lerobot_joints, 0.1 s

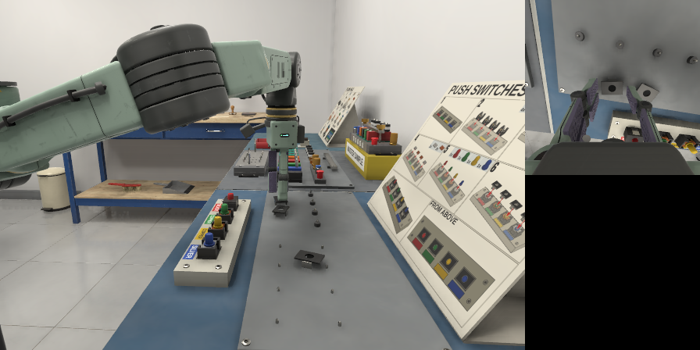R joints 36 106 -84 98 -73 93 -112, 718 128 37, 0 0 -100, -9 -100 0, 47. Torso joints 591. Base. Camera 541 -551 246, 19 95 -25, 98 -20 0
{"j1.pos": 36.4, "j2.pos": 106.0, "j3.pos": -84.5, "j4.pos": 98.1, "j5.pos": -73.3, "j6.pos": 93.1, "j7.pos": -112.1, "grip.pos": 39, "t1.pos": 591.4, "forward.pos": 0.0, "left.pos": 0.0, "turn_left.pos": 0.0}

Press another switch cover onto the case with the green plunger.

{"j1.pos": 36.3, "j2.pos": 105.7, "j3.pos": -84.7, "j4.pos": 98.3, "j5.pos": -73.6, "j6.pos": 92.9, "j7.pos": -112.2, "grip.pos": 39, "t1.pos": 591.4, "forward.pos": -0.1, "left.pos": -0.2, "turn_left.pos": 0.0}
